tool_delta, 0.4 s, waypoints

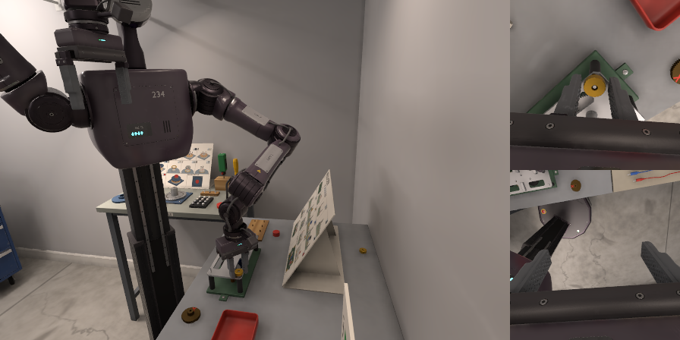R -299 16 561, 0 100 0, -30 0 -96, 110. L -78 537 703, 0 100 1, -87 0 -49, 32. Base. Camera 622, -2 30 95, 100 5 0

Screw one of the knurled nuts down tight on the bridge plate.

R500500500 L500500500500500469486 B500500500
